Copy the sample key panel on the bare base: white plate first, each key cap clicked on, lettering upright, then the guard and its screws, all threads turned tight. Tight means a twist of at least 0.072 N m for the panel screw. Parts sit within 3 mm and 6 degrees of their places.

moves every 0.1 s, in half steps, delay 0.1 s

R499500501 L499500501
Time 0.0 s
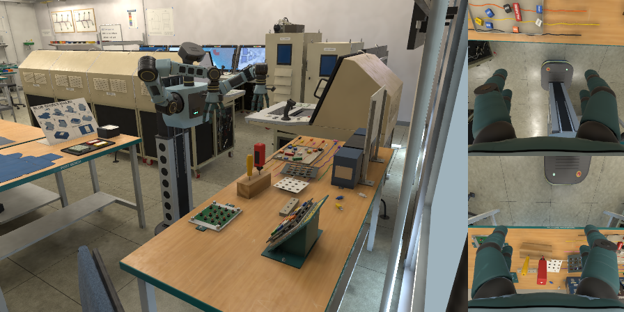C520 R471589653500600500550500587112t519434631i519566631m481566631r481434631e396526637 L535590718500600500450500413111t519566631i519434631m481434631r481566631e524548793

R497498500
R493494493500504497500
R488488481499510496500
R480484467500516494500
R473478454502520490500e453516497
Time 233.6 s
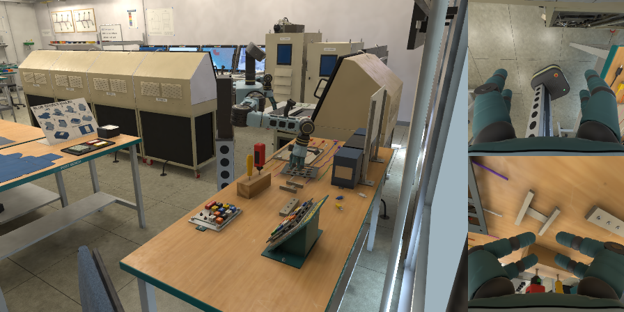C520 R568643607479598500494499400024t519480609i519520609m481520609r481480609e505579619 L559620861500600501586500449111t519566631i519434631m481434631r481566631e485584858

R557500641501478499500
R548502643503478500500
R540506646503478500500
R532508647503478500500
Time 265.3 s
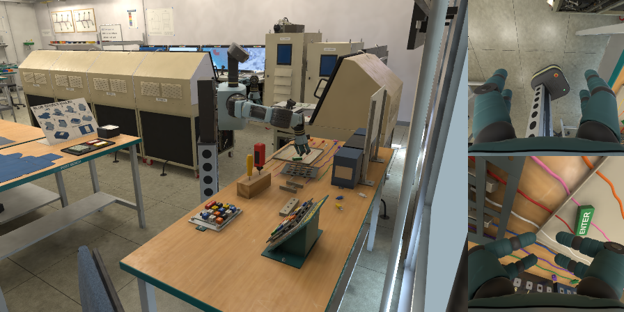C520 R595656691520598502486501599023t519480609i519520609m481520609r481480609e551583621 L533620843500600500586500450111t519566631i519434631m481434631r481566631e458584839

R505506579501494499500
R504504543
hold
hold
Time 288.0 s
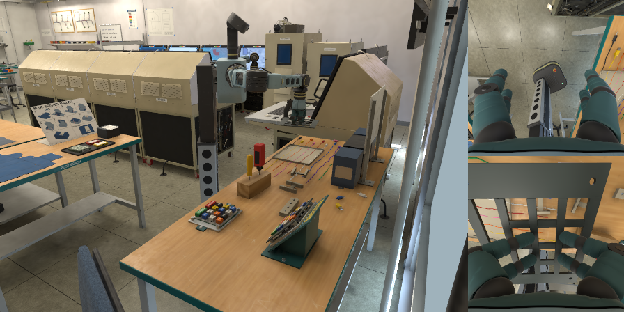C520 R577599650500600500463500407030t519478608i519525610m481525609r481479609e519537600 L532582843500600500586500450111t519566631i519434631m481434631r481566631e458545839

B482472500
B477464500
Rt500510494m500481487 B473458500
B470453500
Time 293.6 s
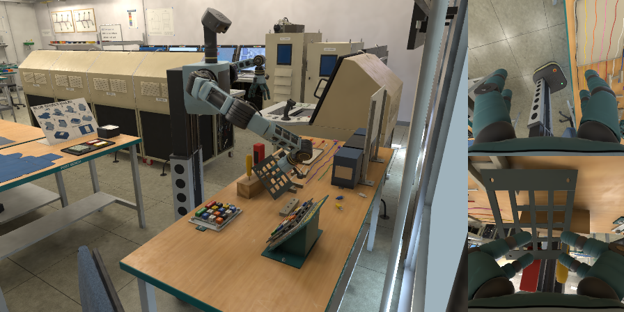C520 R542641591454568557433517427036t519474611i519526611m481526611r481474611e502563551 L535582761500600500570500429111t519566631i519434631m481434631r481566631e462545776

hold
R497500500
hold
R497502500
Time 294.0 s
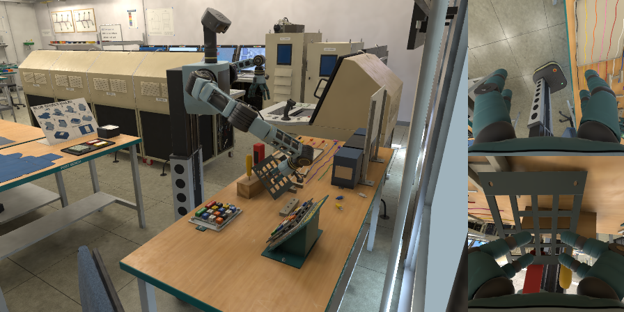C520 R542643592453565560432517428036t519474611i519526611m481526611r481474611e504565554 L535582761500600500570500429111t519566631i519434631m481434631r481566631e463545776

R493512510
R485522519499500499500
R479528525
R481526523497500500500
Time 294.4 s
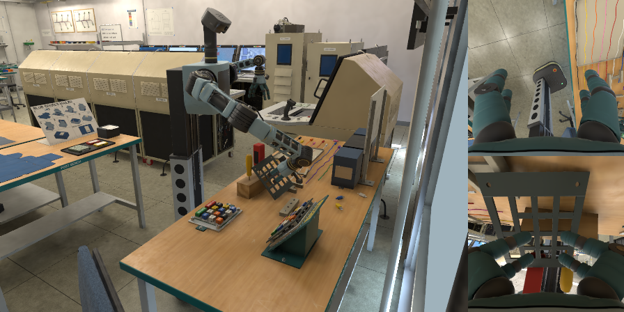C520 R541645594454566559433517428036t519474611i519526611m481526611r481474611e503566554 L535582761500600500570500429111t519566631i519434631m481434631r481566631e463545776

R484522518
R487516515
R488514511
R490510510
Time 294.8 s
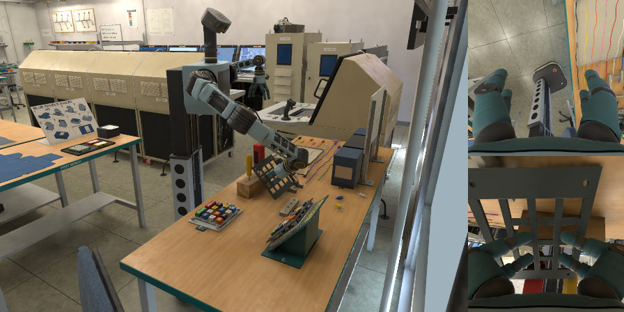C520 R538650598454566559433516428036t519474611i519526611m481526611r481474611e503568555 L535582761500600500570500429111t519566631i519434631m481434631r481566631e463545776

R493506507
hold
hold
Rt500499500i500497498
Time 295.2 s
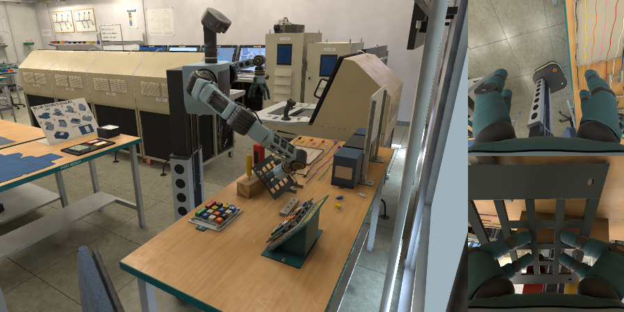C520 R537651599454566559432516428036t519474611i519526611m481526610r481474610e502569555 L535582761500600500570500429111t519566631i519434631m481434631r481566631e463545776

hold
Ri500496499
Rt500504498i500497499m500495498r500505498
hold
Ri500497498m500495497r500505497
Rt500504498i500494497m500494497r500506497
hold
Rt500505498i500493497m500493497r500507497
Ri500492496m500492496r500508496
R497500500t500506497i500491496
R502496496i500491495m500491495r500509496
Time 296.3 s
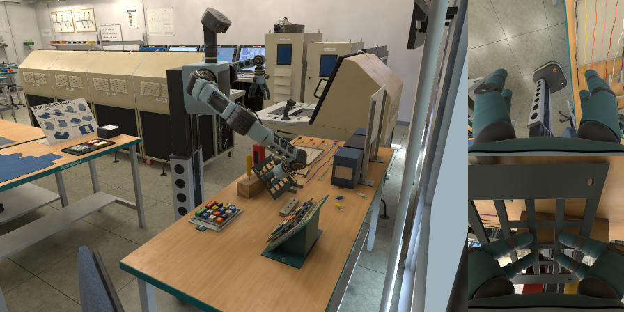C520 R537651599454566559432516428031t519476609i519523609m481523609r481476609e502569555 L535582761500600500570500429111t519566631i519434631m481434631r481566631e463545776

R505488490
R511480482t500507496i500489494m500489494r500511494
R515474475
R520468471497500497500t500508495i500488493m500488493r500512493e509478495
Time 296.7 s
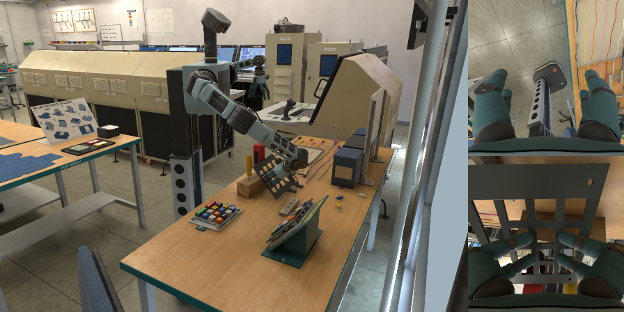C520 R539649597454567559432516428031t519476609i519523609m481523609r481476609e503568555 L535582761500600500570500429111t519566631i519434631m481434631r481566631e463545776

R521466467493498493500e506470489
R520468465481492479500t500509495i500486492m500487492r500513493e497454473
R517472462469486466500
R517474462459484459500i500485491m500485491r500514491
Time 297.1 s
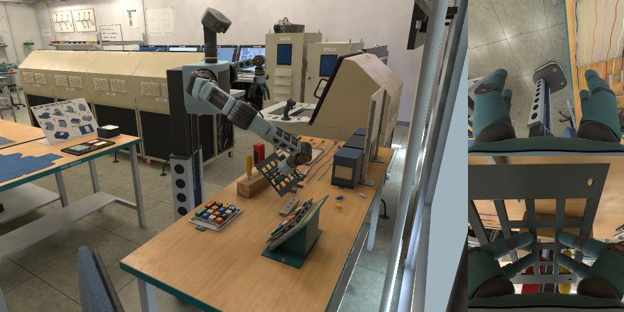C520 R543644591458574552436516425031t519476609i519523609m481523609r481477609e503563552 L535582761500600500570500429111t519566631i519434631m481434631r481566631e463545776

R516476461456482456500t500510494r500515491
R516478461456482456500i500484490m500484490
R514478462456482456500t500511494r500516490
R510480464456482456500t500511493i500483489m500483489
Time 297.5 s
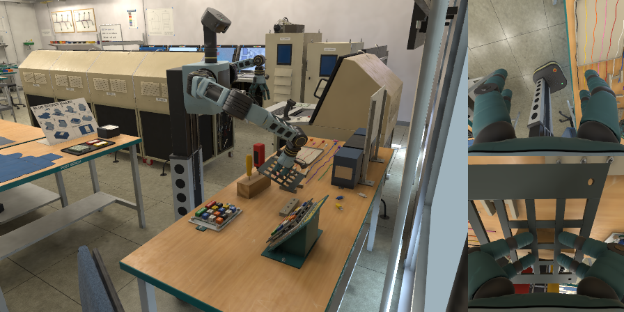C520 R547640583477594525448510415031t519477609i519523609m481523609r481477609e499551545 L535582761500600500570500429111t519566631i519434631m481434631r481566631e462545776

R502482460459478456500r500517489
R480488443472466466500
R452492422484450480500e431476461
R422500406493436493500e400492454
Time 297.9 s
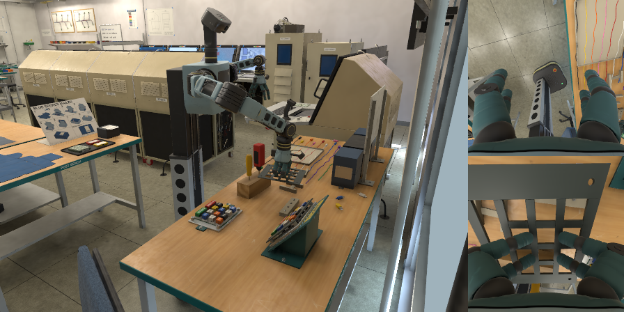C520 R546638574499600501465501406030t519477609i519523609m481523609r481477609e493544539 L535582761500600500570500429111t519566631i519434631m481434631r481566631e463545776

R398506404499428499500e377504456
R379514410501426501500e360514463
R369518420500424503500e357514477
R366526428499424501500
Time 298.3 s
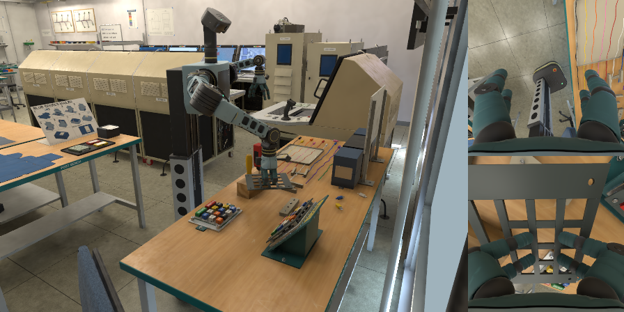C520 R528639557501600500510500400030t519477609i519523609m481523609r481477609e471544531 L535582761500600500570500429111t519566631i519434631m481434631r481566631e463545776

R365532437499424501500
R362542445499426501500
R362546454499428501500
R363550464499432501500
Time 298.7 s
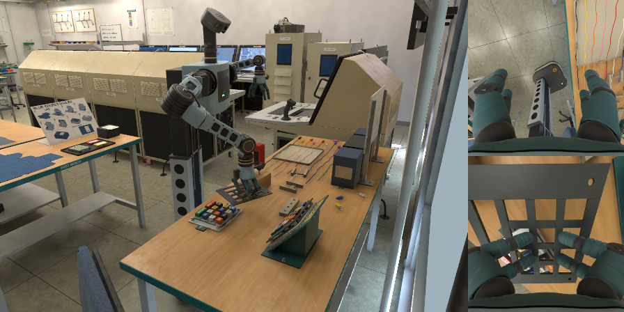C520 R504646546502600500555499417030t519477609i519523609m481523609r481477609e446545531 L535582761500600500570500429111t519566631i519434631m481434631r481566631e463545776

R369548477500436503500e433482519
R392540486500450503500e454480515
R421526494499464501500e474482507
R458514498499480501500
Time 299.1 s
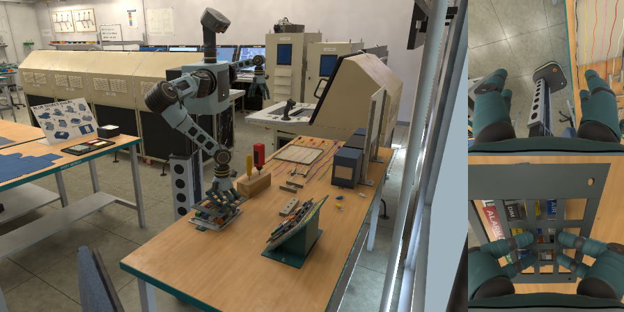C520 R482655541501600500582499442030t519477609i519523609m481523609r481477609e432542535 L535582761500600500570500429111t519566631i519434631m481434631r481566631e463545776

hold
hold
R500498500
hold
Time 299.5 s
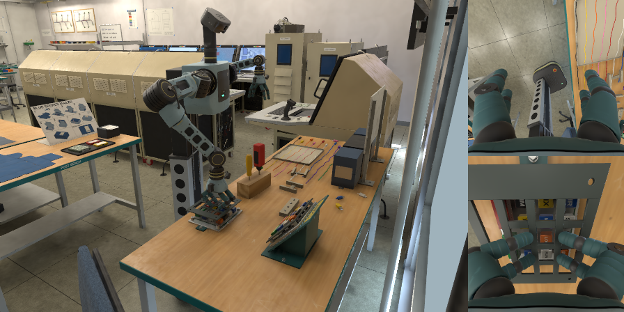C520 R478656541501600499585499448030t519477609i519523609m481523609r481477609e431541535 L535582761500600500570500429111t519566631i519434631m481434631r481566631e463545776

R500500500
R501514501
R501528501
R501534501
R501528501t500509496i500486492m500486492r500513493
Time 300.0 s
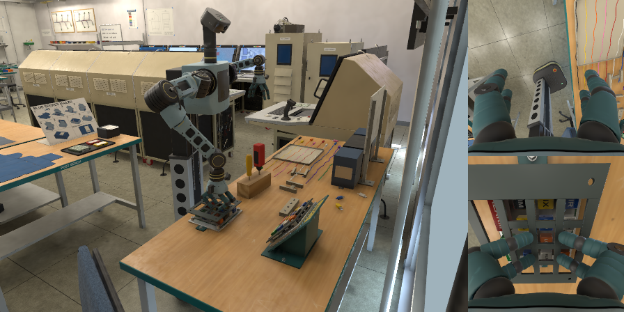C520 R478658541501600499585499448031t519477609i519523609m481523609r481477609e433542534 L535582761500600500570500429111t519566631i519434631m481434631r481566631e463545776

R500516500t500503499i500495498m500495498r500505498
R499506501t500499500i500501500m500501500r500499500
Rt500498501i500502501m500502501r500498501
Ri500502501
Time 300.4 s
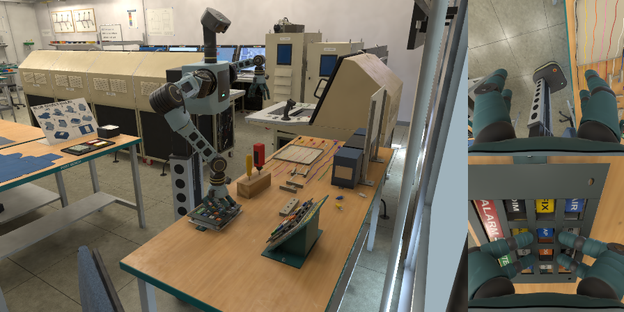C520 R479662541501600499585499448031t519476609i519524609m481524609r481476609e437543533 L535582761500600500570500429111t519566631i519434631m481434631r481566631e463545776

Rm500502501
hold
Ri500502501m500502501
hold
Rm500502501
Ri500502501
hold
Ri500502501
hold
hold
Ri500502501
hold
hold
Rm500502501
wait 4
R500480500 L512494481t500494500i500506500m500506500r500494500e515484508
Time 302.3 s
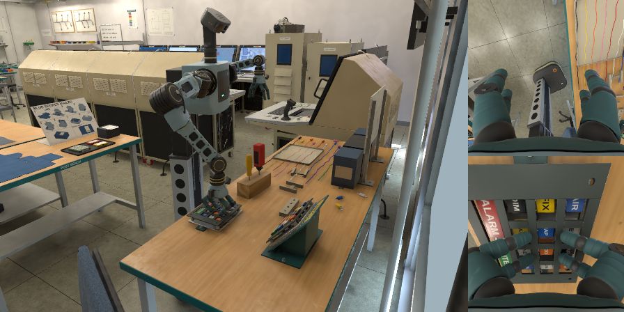C520 R478662541501600499585499447035t519475610i519526610m481526610r481475610e437543533 L535582761500600500570500429111t519566631i519434631m481434631r481566631e463545776

R500458500e468478510 L526490457t500488500i500512500m500512500r500488500e535466517
R507436502i500501500m500501500 L544484427t500488500i500512500m500512500r500488500
R517426506t500496504i500504503m500504503r500495504 L558480403t500489500i500511500m500511500r500489500
R542414519t500485515i500517518m500517518r500482519 L570482387t500498501i500504501m500504501r500496501
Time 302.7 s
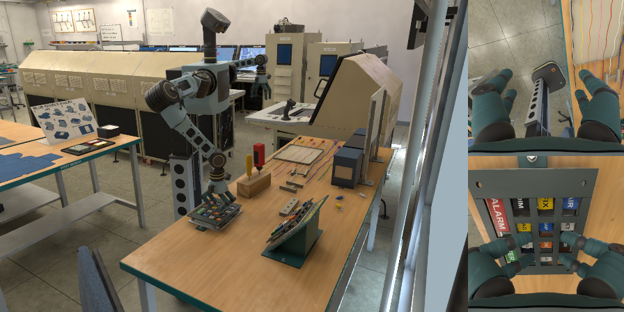C520 R479656541501600499585499447036t519475610i519526611m481527611r481475610e432540535 L539580754500600501570501429095t519555631i519444631m481444631r481556631e469541779

R567402528t500482520i500519520m500519520r500480520 L576488378t500487501i500520501m500520501r500480501
R585394536t500487514m500514514 L577498374t500497499i500503499m500503499r500497499
R592390538t500493507i500507506m500507506r500492506 L576506373t500499499i500501499m500501499r500499499
R596388542t500496502i500503502m500503502r500497502 L571514377t500494499i500509499m500509499r500491499
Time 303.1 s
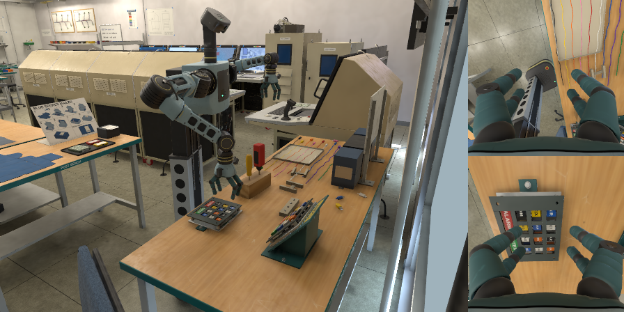C520 R489639546501600499585499447071t519457629i519544629m481544629r481456629e428538537 L552578733499600501570501429071t519545632i519457632m481457632r481543632e496538781

R597390543 L565518385t500501500i500498500m500498500r500502500
R600394544t500499500 L553518407
R602396545 L538514435i500494499m500494499r500506499
R603400546 L520508465
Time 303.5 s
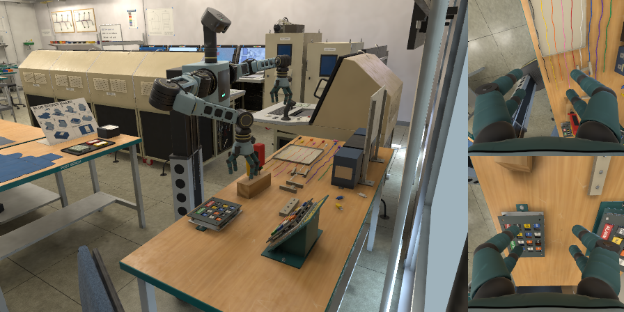C520 R507619553500600499585499447078t519453631i519547631m481547631r481453631e437540533 L565581712499600501570502429073t519546631i519456632m481456632r481544632e521539773

R600408546 L506502486
R583426540
R561446531
R533470518
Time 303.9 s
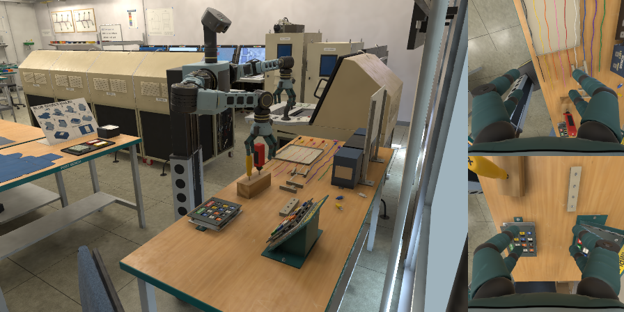C520 R524603561500600499585499447078t519453631i519547631m481547631r481453631e454542530 L567582708500600501570501429078t519547631i519453631m481453631r481547631e526540770

R512486508
hold
hold
hold
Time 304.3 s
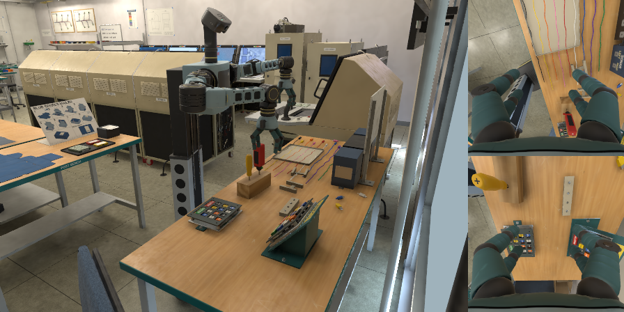C520 R529599563500600499585499447078t519453631i519547631m481547631r481453631e460542530 L567582708500600500570500429078t519547631i519453631m481453631r481547631e525540770

hold
hold
L500500503
hold
hold
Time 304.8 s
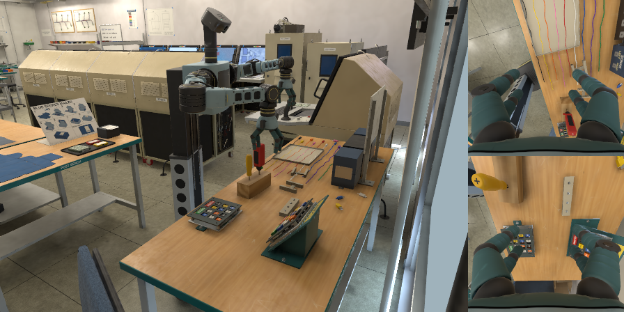C520 R529599563500600499585499447078t519453631i519547631m481547631r481453631e460542530 L568582708500600500570500429078t519547631i519453631m481453631r481547631e525540770

hold
B500499499
B499492493
B496480481
B493467467
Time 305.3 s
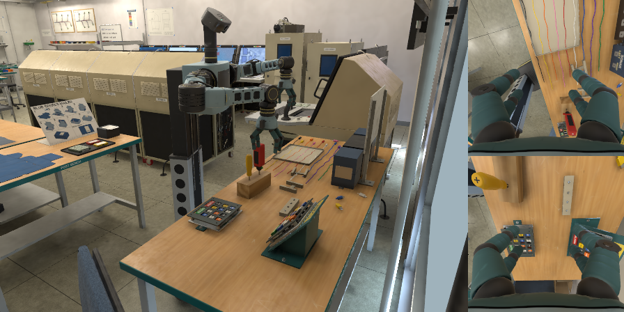C520 R528599562500600499585499447078t519453631i519547631m481547631r481453631e458542529 L568582707500600500570500428078t519547631i519453631m481453631r481547631e526540769

B490456457
B489449451
B489447449
B489450451
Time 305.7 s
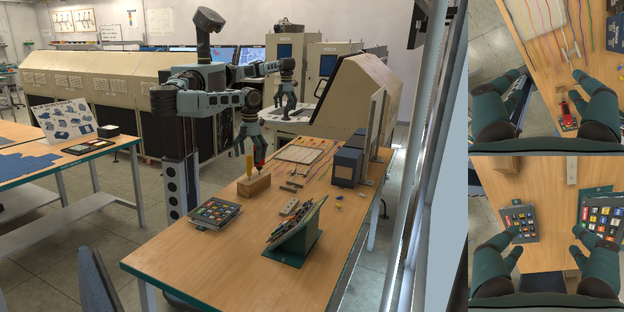C520 R507599537500600499578499437078t519453631i519547631m481547631r481453631e433542514 L563582676500600500561500421078t519547631i519453631m481453631r481547631e530540744

B490457458
B493468469
B497482482
B499492491
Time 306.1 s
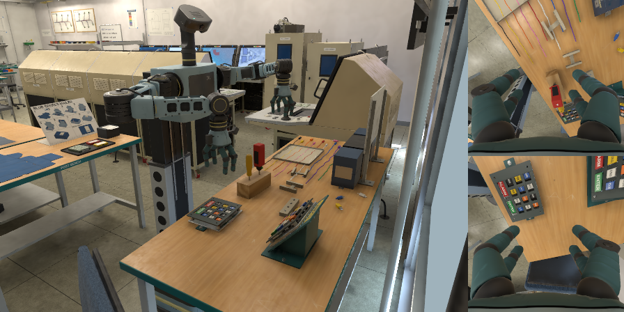C520 R481599514501600500569499428078t519453631i519547631m481547631r481453631e406542501 L555581645500600501550501414078t519547631i519453631m481453631r481547631e530540717

B501489488
B502476476
B503462464
B503453454
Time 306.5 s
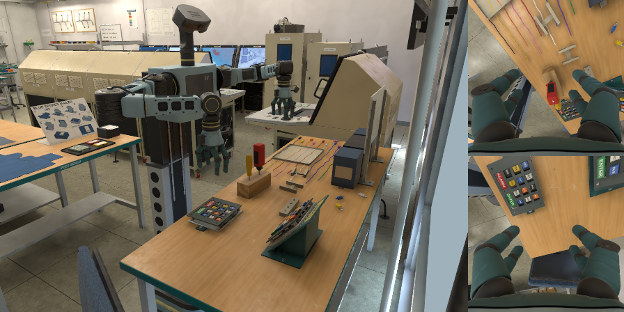C520 R475598510500600498566499424078t519453631i519547631m481547631r481453631e397542496 L555583637499600499546500411078t519547631i519453631m481453631r481547631e532540706

B503448449
B503447449
B503451453
B502460460
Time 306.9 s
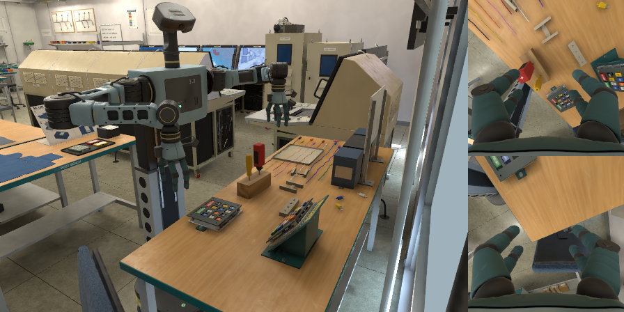C520 R444600482500600500554500416078t519453631i519547631m481547631r481453631e368542484 L542581596500600501532501405078t519547631i519453631m481453631r481547631e532540672

B501471471
B501485485
hold
hold
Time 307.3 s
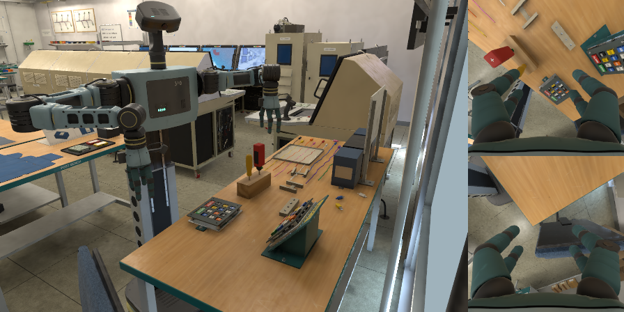C520 R425599471501600500546499411078t519453631i519547631m481547631r481453631e349542479 L532581576501600501524501403078t519547631i519453631m481453631r481547631e529540652

hold
hold
hold
hold
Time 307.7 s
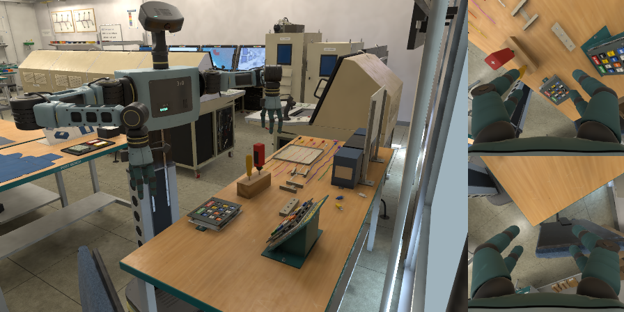C520 R426599472500600499546499411078t519453631i519547631m481547631r481453631e349542479 L534582577500600500524500403078t519547631i519453631m481453631r481547631e529540652

hold
hold
R503500506 L500502503500498500500
R509512522503494494500 L492510497502484496500
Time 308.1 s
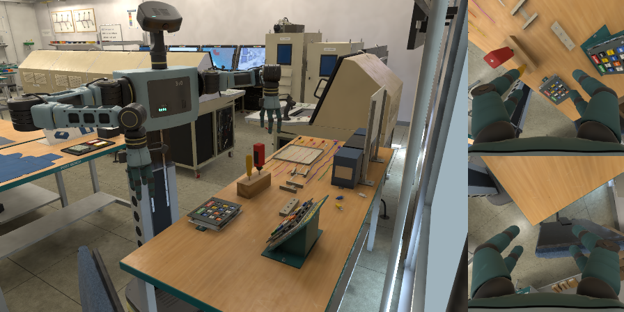C520 R426599472500600499546499411078t519453631i519547631m481547631r481453631e349542479 L533582577500600500524500403078t519547631i519453631m481453631r481547631e529540652

R520528539509488486500 L482522489503466492500
R534548566514480476500 L471536483505444487500
R547566590520474468500 L463548477508428485500
R555578604524470467500 L460556474512420483500
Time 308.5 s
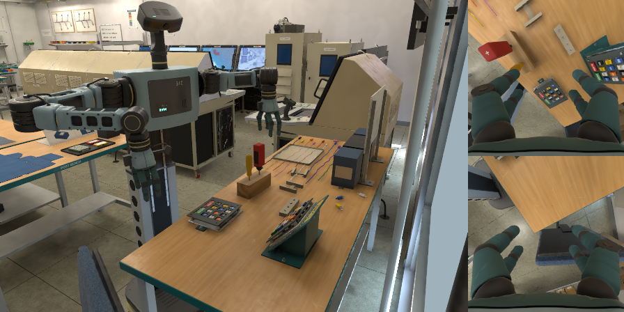C520 R429604478507600504552500414078t519453631i519547631m481547631r481453631e349543479 L531585575504600503542501409078t519547631i519453631m481453631r481547631e531540649

R558586607525470466500 L460558472513416485500
R558590604528470466500 L460558472515416486500
R555596604530470467500 L460560472516416488500
R554600600529470470500 L460560474519416491500e509528415
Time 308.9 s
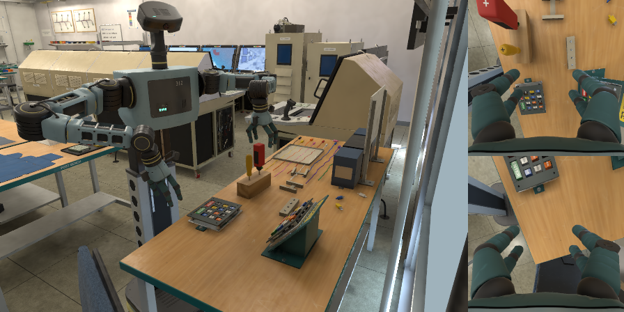C520 R440619497524595521567500425078t519453631i519547631m481547631r481453631e353549478 L524596570509598515581501442078t519547631i519453631m481453631r481547631e535545637

R553602598529472473500e563562491 L460562474520414492500e506528421
R552604594531474474500e570568496 L463562474520414495500
R549600588528476477500 L463566474520416498500
R538584571523480481500 L463566474518416502500
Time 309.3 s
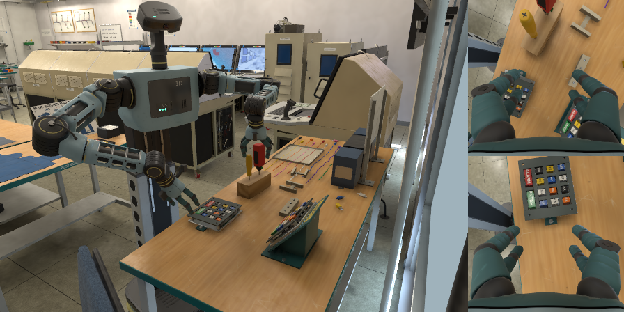C520 R451637515532584544579501439078t519453631i519547631m481547631r481453631e364560476 L517607565502595531600501492078t519547631i519453631m481453631r481547631e536550622

R528562553516486485500 L463568474518416505500
R514534530 L463568474518416508500
R505514514 L463570474517416509500
L464572476517414512500
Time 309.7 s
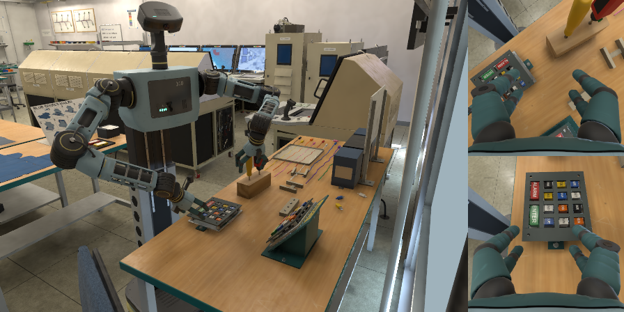C520 R457649526535575557585501447078t519453631i519547631m481547631r481453631e373570478 L510620560481590539590501544078t519547631i519453631m481453631r481547631e534558614

L465574477514414515500
L464576479511414517500
L465576480508414517500
L465576480505416517500
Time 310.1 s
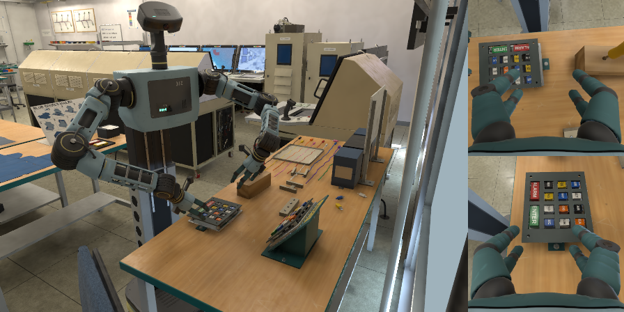C520 R457650526535575557585500447078t519453631i519547631m481547631r481453631e373571478 L503633555454583531555500584078t519547631i519453631m481453631r481547631e531567613

L467574482504418519500
L472560482501430516500
L479546489500446511500
L489526494497468506500
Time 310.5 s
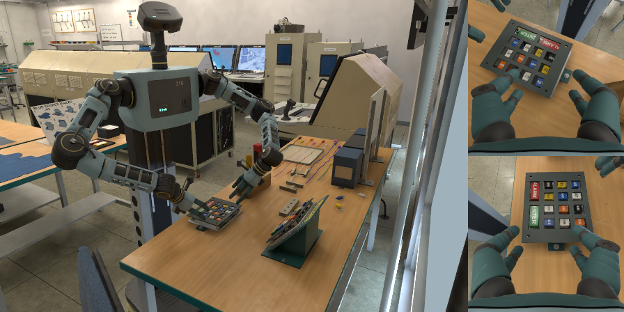C520 R457650526535575557585500447078t519453631i519547631m481547631r481453631e373571478 L496647551434575503504499600078t519547631i519453631m481453631r481547631e527575619

hold
hold
hold
hold
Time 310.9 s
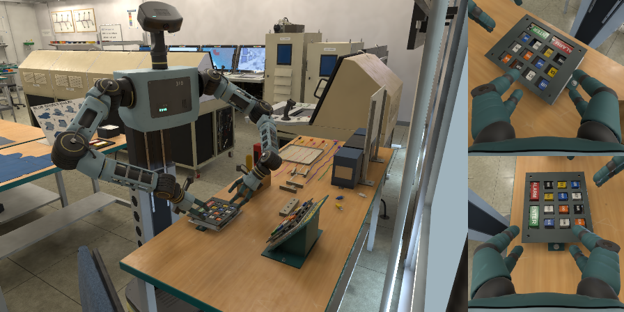C520 R457650526535575557585500447078t519453631i519547631m481547631r481453631e373571478 L495650550433574496494500600078t519547631i519453631m481453631r481547631e526576621

hold
hold
L496498501
hold
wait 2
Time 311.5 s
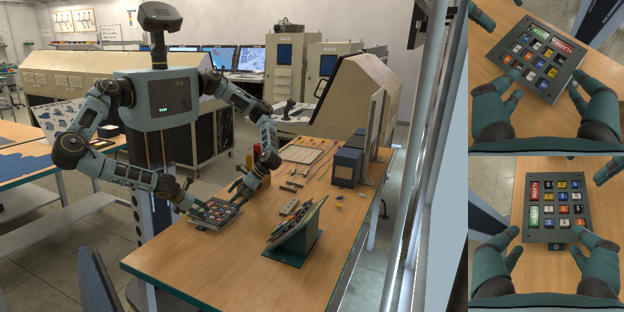C520 R457650526535575557585500447078t519453631i519547631m481547631r481453631e373571478 L495650550433574496494500600078t519547631i519453631m481453631r481547631e527576621

R500516503500498500500 L497518500
R500534503 L496536498
R501546504 L493548498
R501544504501500499500 L493544498
R502528509 L487530495
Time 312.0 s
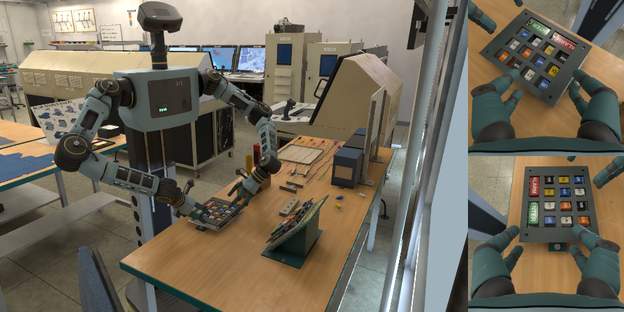C520 R457655526534574557585500448078t519453631i519547631m481547631r481453631e375573480 L494655549433574496494500600078t519547631i519453631m481453631r481547631e525578619

R504512513 L482514495
R505502512 L480502496
R504500510 L483498499
R504494507 L489494500
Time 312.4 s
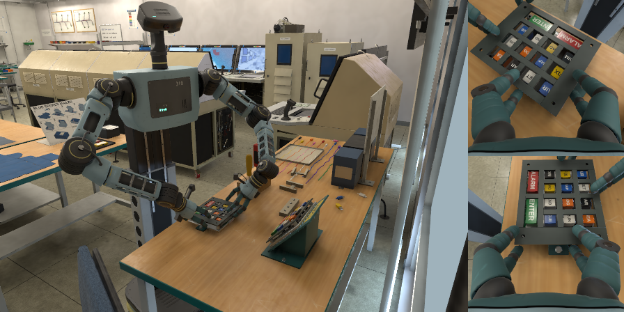C520 R458659528535574558586500448078t519453631i519547631m481547631r481453631e376576481 L492659548433574496494500600078t519547631i519453631m481453631r481547631e523580617

R501490507 L493490501
R501490507 L498490504
R502494509 L501494507
R504498510 L502498509r500499501
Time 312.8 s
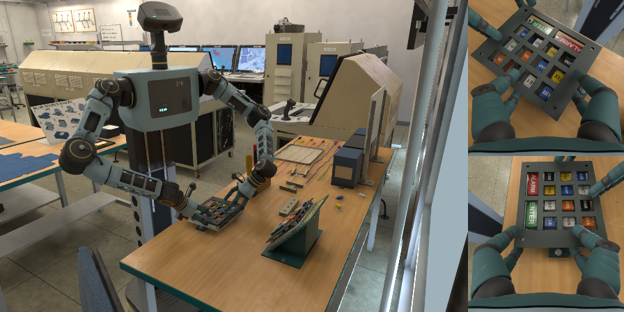C520 R459657529535574557585500448078t519453631i519547631m481547631r481453631e377575481 L491658548433574496494500600078t519547631i519453631m481453631r481548631e524580618

R505498512 L502498509r500498501
L501498507
hold
Lr500497500
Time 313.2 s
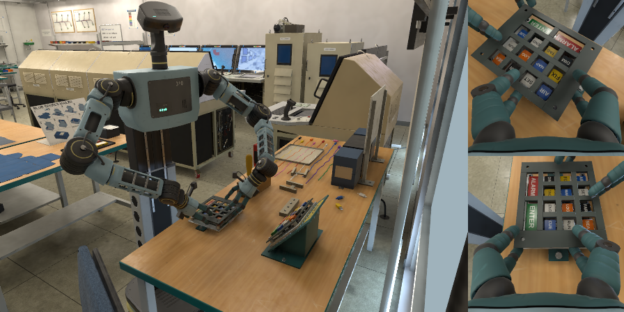C520 R459657530535574557585500448078t519453631i519547631m481547631r481453631e378576481 L491658550433574496494500600078t519547631i519453631m481453631r481549631e524580619

hold
Lr500496500
Rr500501500
L499500499500502500500
R500500500
R500504500 L499502499
R499506501 L499506499
